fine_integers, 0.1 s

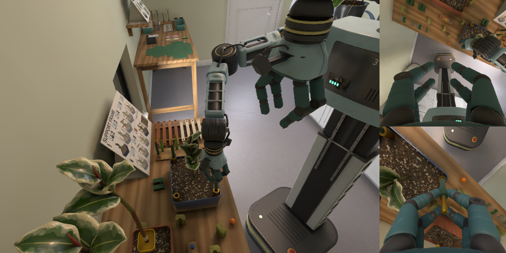R 515 -130 213, 0 3 -100, -30 95 3, 8, tips 18 -11 130, 19 13 131, -19 6 128, -19 -5 128. L 484 40 595, 0 0 -100, 0 -100 0, 30, tips 19 23 131, 19 -23 131, -19 -23 131, -19 23 131. Base. Camera 779 233 834, -34 -68 -65, -87 49 -6
51519,-13010,21348,-4701,31016,423,759,1845,-1055,13028,1857,1323,13085,-1857,568,12781,-1857,-497,12784,48386,3986,59513,-31403,-2,24,2996,1856,2309,13096,1857,-2307,13141,-1857,-2307,13141,-1857,2311,13138,0,0,0

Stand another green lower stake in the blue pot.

51542,-12955,21174,-4700,31015,424,0,1845,614,12216,1857,-1219,11707,-1857,-1055,11899,-1857,1074,11909,48397,3973,59511,-31406,-8,3,2986,1856,2310,13031,1857,-2285,13153,-1857,-2286,13152,-1857,2289,13149,0,-1,0
